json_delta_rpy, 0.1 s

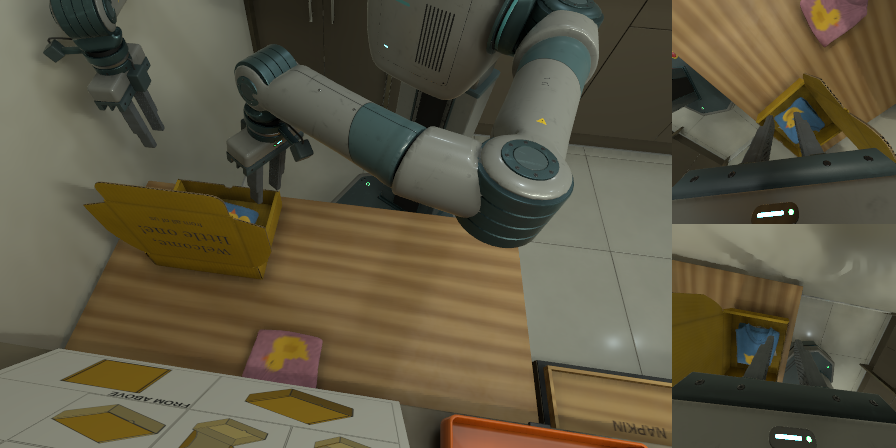R 601 -325 240, -1 0 -100, -84 -55 0, 38. L 552 -42 237, 9 -14 -99, 100 -2 9, 37. Base. Camera 814 342 835, -41 -33 -85, -63 77 1

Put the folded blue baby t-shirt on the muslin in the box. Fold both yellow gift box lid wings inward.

{"right": {"position": {"x": 15.6, "y": 5.6, "z": 5.3}, "rotation": {"roll": 0.0, "pitch": 0.1, "yaw": -0.4}}, "left": {"position": {"x": 3.5, "y": 2.6, "z": 6.2}, "rotation": {"roll": 0.5, "pitch": 0.8, "yaw": 2.6}}}
